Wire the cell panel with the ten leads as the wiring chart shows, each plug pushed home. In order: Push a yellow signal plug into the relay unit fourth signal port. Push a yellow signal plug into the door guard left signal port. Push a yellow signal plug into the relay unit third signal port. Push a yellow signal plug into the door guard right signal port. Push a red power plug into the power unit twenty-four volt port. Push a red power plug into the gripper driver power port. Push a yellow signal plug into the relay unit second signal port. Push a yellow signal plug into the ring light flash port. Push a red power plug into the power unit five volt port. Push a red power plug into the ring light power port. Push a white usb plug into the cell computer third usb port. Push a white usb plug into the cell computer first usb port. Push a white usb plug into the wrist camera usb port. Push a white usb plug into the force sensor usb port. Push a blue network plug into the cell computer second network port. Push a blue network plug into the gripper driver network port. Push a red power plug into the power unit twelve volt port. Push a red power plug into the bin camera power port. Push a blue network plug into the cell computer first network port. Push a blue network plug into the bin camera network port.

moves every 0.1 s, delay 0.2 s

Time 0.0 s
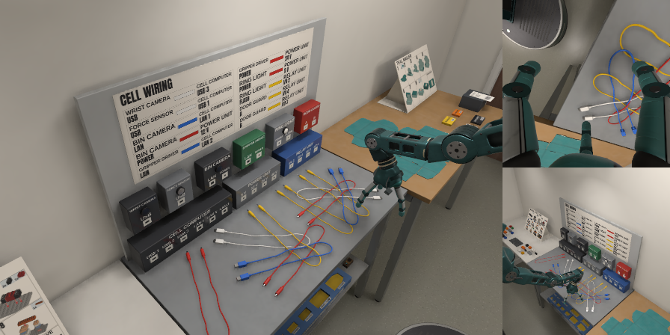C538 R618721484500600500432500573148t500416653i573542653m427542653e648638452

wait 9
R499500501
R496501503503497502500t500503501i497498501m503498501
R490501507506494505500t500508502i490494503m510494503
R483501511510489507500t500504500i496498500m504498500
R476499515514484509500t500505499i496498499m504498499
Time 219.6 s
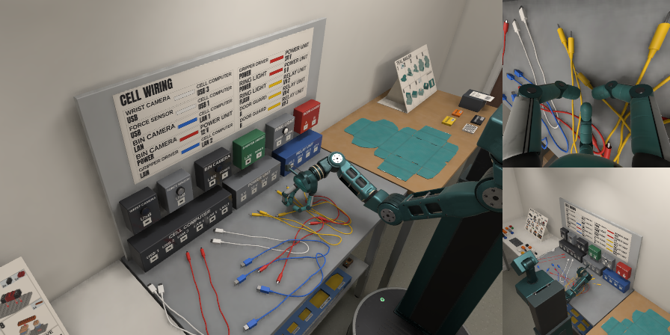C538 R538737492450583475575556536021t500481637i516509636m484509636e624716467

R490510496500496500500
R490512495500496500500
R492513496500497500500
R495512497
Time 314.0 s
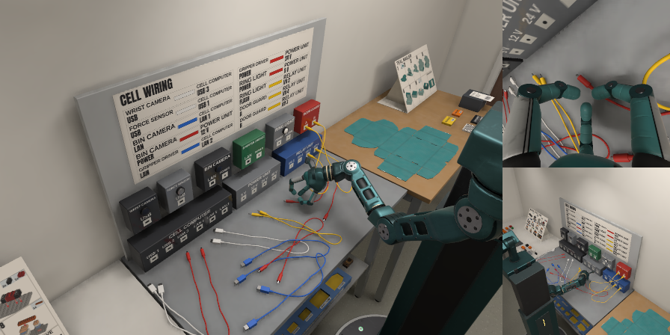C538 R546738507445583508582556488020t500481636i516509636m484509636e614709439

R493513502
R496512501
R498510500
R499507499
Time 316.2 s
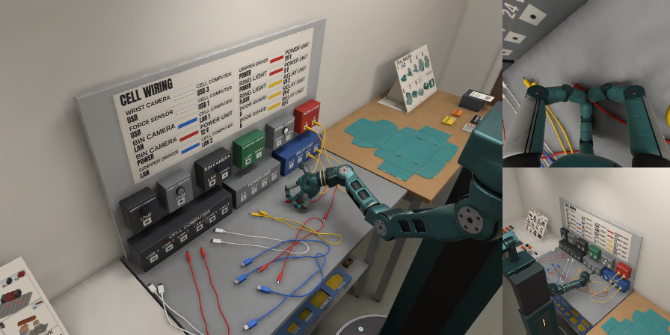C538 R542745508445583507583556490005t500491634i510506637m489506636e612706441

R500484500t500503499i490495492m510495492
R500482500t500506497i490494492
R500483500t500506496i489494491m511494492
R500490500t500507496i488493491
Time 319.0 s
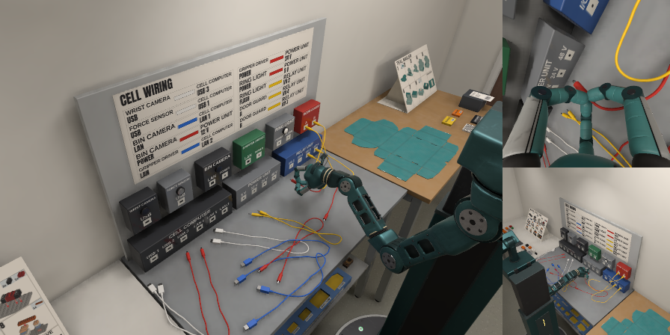C538 R546724511450572549551570450001t500495634i509505637m491505637e614719421

B539500498
B548500498
B551500498
B548500498
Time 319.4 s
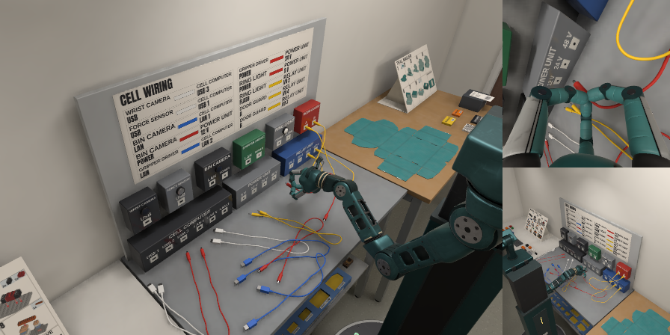C538 R539724503450572549551570450001t500495634i509505637m491505637e608719414

B537500498
B522500498
hold
hold
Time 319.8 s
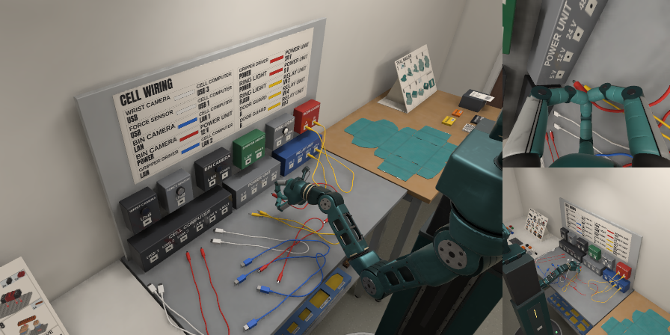C538 R526724489451572549551570450001t500495634i509505637m491505637e594719399

hold
hold
hold
R500503504
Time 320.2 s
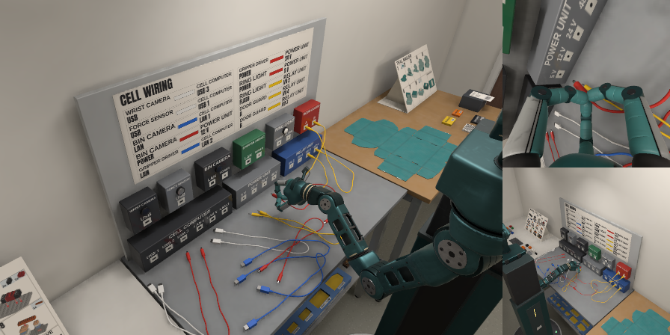C538 R526724490451572549551570449001t500495634i509505637m491505637e593719398

R503507512501500501500
R506513523502500502500
R507517530502501502500
R505520536503501503500
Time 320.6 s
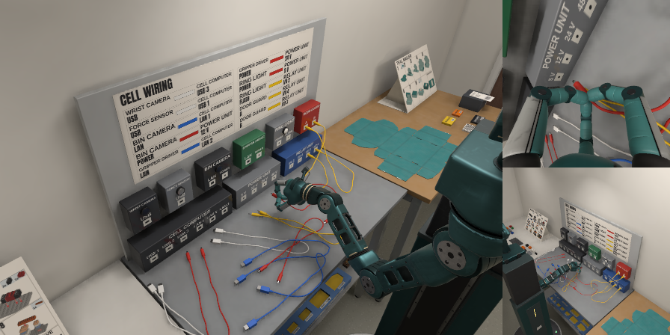C538 R527727493450571550550570450001t500495634i509505637m491505637e593719399

R502520537503501503500
R498516532
R492509525
R490504516501500500500
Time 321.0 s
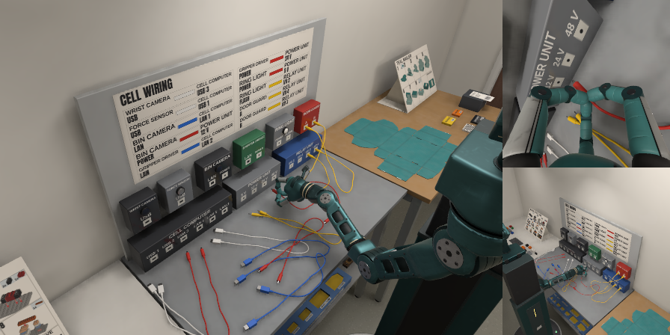C538 R528735509448567553547574452001t500495634i509505637m491505637e592714408

R491501509
R495500504
hold
hold
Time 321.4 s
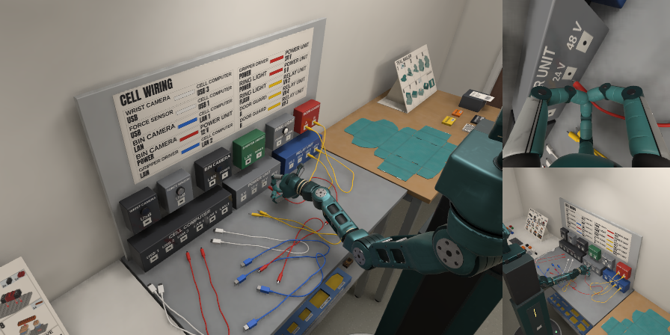C538 R524737515448567553547574452001t500495634i509505637m491505637e589708415

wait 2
R499500502498500498500
R498500505497500496500
R496500506496500496500
R496500506497500497500
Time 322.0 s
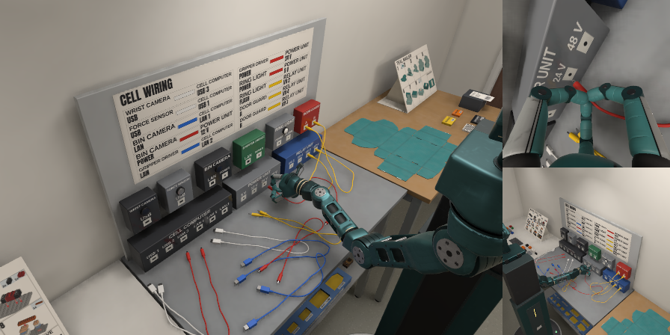C538 R524737515449568552548573451001t500495634i509505637m491505637e588707416

R496500505
R496499504
R496499503
R497500503
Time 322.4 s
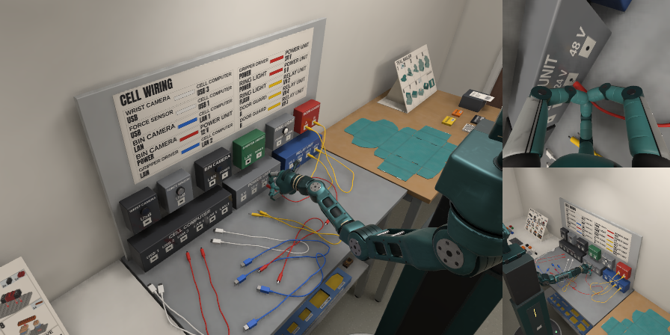C538 R522737518452572550551569449001t500495634i509505637m491505637e586703420

R496500504499500500500
R495500505
R494499506
R493498506
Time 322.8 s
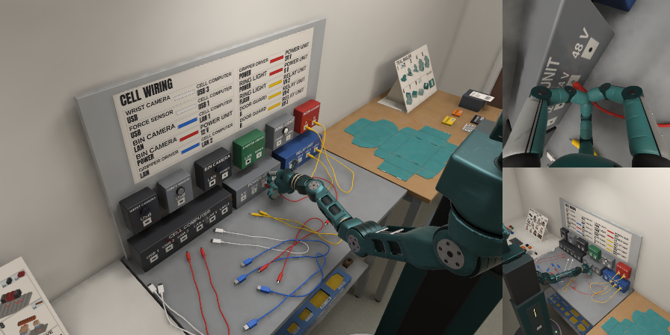C538 R521737519452573549551569448001t500495633i509505637m491505637e585701422

R494498505
hold
hold
R498499501t500507496i484491486m516491486
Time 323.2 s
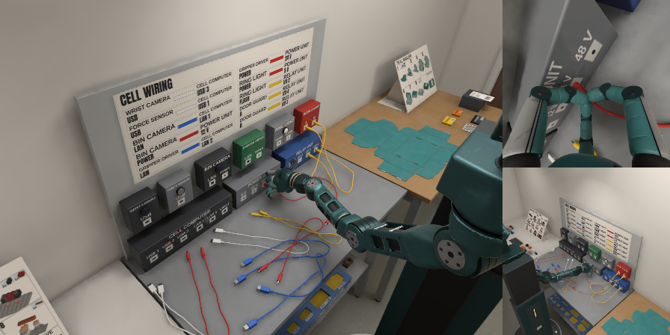C538 R520737520452573549551568448001t500495633i509505637m491505637e584699424

R500500498t500502499i490494492m510494492
R501501497t500491503i503501498m498501498
R502500496t500486503i508505499m492505499
R504496495t500485503i510506499m491505499
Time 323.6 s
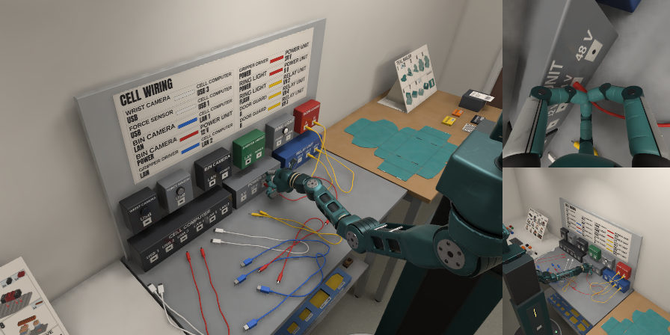C538 R520737520452573549551569448001t500495633i509505637m491505637e584700423

R506492494t500492502
R509490492t500498501i503502501m497502501
R511489488i500500501
R516484483t500501499
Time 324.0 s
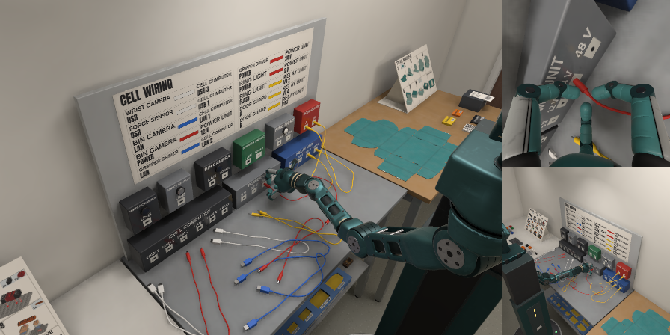C538 R521735518452573549551569448023t500480637i517510636m483510636e585703421

R522480478m501500500
R526479474
R527480473
R523482476
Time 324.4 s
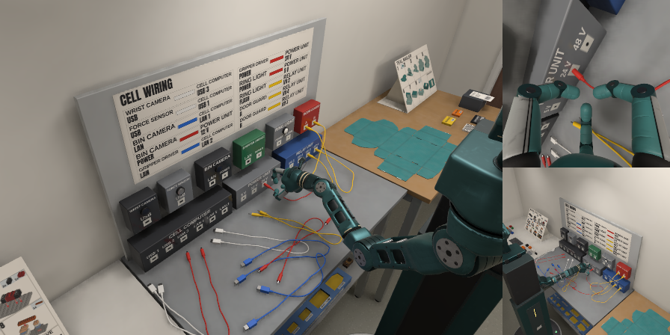C538 R528729511452573549551569448024t500480636i518510637m482510637e590710413

R519486481
R513490486
R509494492
R504497496
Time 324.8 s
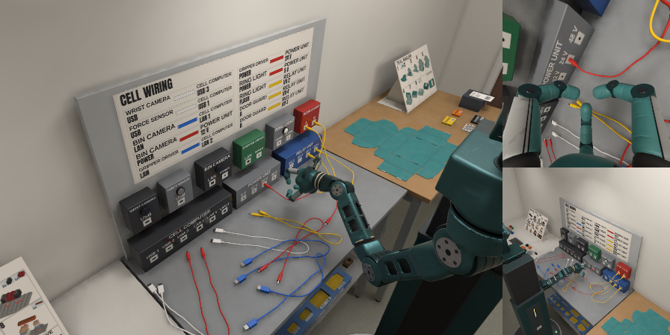C538 R539721501452572549551569448023t500480636i517510637m483510636e596716406

hold
hold
hold
hold
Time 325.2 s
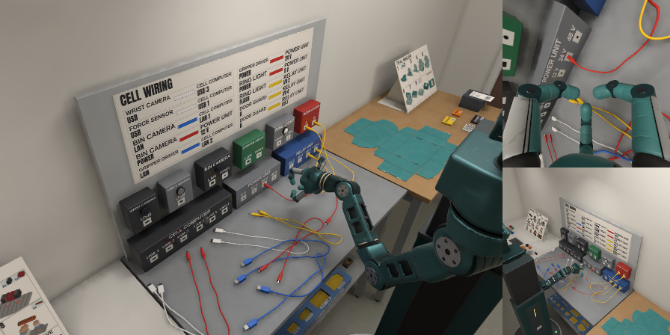C538 R541719498452573549551569448023t500480636i517510637m483510636e597717404

R500500500
B494500500
B484500499
B472500499
B461500499
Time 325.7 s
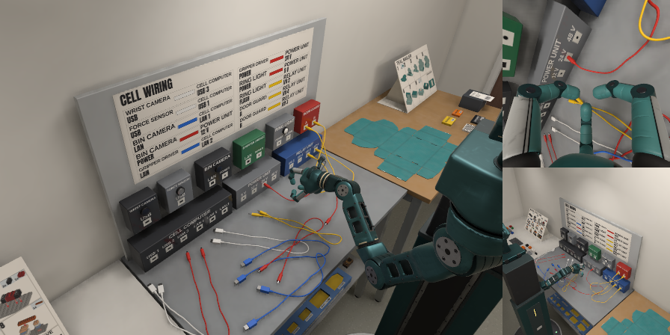C538 R542719499452573549551569448023t500480636i517510637m483510636e598717405

B452500499
B445500499
B439500498
B436500498
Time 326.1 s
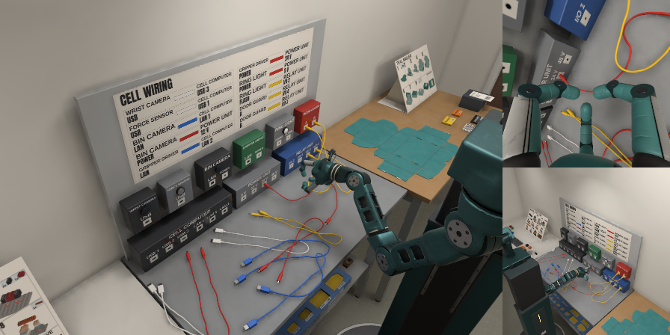C538 R555719513452573549551569448023t500480636i517510637m483510636e609717416

B435500498
B436500498
B438500498
B444500498
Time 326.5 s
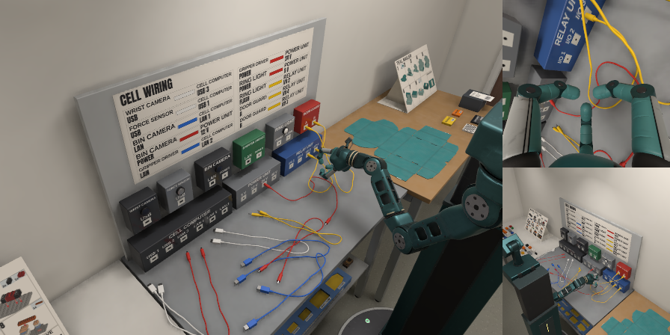C538 R576719534452573549550569448023t500480636i517510637m483510636e628717436

B451500498
B460500499
B470500499
B481500500
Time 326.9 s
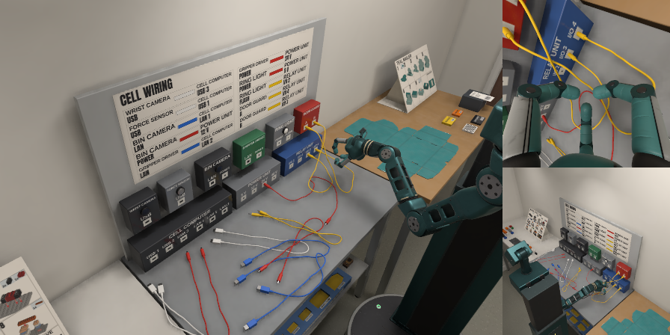C538 R593719551452573550550569447023t500480636i517510637m483510636e646717454

hold
hold
hold
hold
